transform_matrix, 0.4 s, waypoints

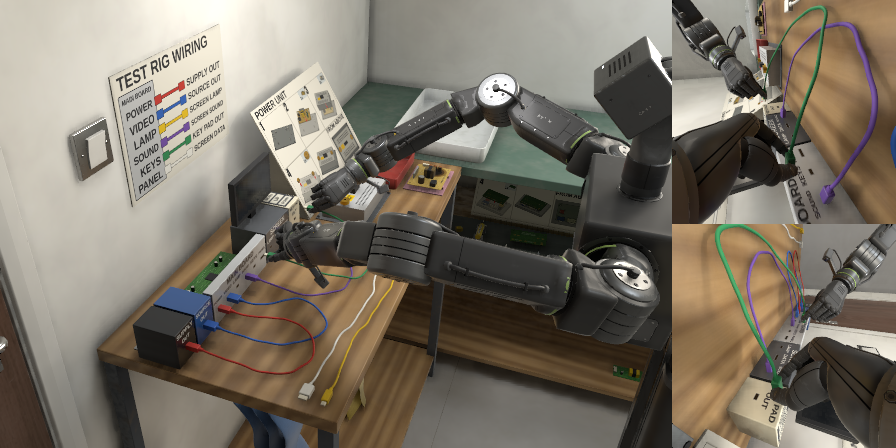R 705 -180 77, 76 2 -64, 0 100 3, 3, tips 12 28 105, 14 49 106, 6 38 55, -8 35 49, -18 35 44. L 702 33 78, 76 -1 -65, -1 100 -3, 3, tips 11 -28 105, 14 -49 106, 5 -37 55, -9 -35 49, -18 -34 45. Base. Camera 183 1037 851, 30 -79 -53, -93 -36 1
right matrix: -0.645 0.000 0.764 0.705 0.024 1.000 0.021 -0.180 -0.764 0.031 -0.644 0.077; gripper: 0.003; thumb: 0.012 0.028 0.105; index: 0.014 0.049 0.106; middle: 0.006 0.038 0.055; ring: -0.008 0.035 0.049; little: -0.018 0.035 0.044
left matrix: -0.645 -0.009 0.764 0.702 -0.028 1.000 -0.011 0.033 -0.764 -0.028 -0.645 0.078; gripper: 0.003; thumb: 0.011 -0.028 0.105; index: 0.014 -0.049 0.106; middle: 0.005 -0.037 0.055; ring: -0.009 -0.035 0.049; little: -0.018 -0.034 0.045
base: 0.000 0.000 0.000

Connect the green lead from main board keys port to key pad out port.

right matrix: -0.656 0.004 0.755 0.711 0.026 1.000 0.017 -0.180 -0.755 0.031 -0.655 0.061; gripper: 0.000; thumb: 0.013 0.033 0.103; index: 0.014 0.044 0.104; middle: 0.006 0.038 0.054; little: -0.017 0.035 0.044
left matrix: -0.643 0.000 0.766 0.709 -0.020 1.000 -0.017 0.033 -0.766 -0.026 -0.643 0.061; gripper: 0.000; thumb: 0.012 -0.035 0.103; index: 0.014 -0.042 0.104; middle: 0.005 -0.038 0.055
